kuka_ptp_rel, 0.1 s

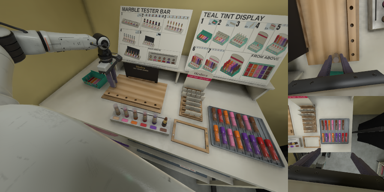R joints 124 58 -99 100 -68 107 -136, 420 -310 1131, 0 0 -100, 0 -100 0, 128. L joints 105 65 -119 85 -82 75 -59, 478 443 891, 0 0 -100, -97 -23 0, 34. Torso joints 370. Base. Head 28 49. Camera 138 36 1335, 57 31 -76, 47 -88 0

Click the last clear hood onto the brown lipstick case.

L: PTP_REL {A1 0.01, A2 0.06, A3 -0.01, A4 0.12, A5 -0.05, A6 0.00, A7 0.08}
L: GRIP(10.2)
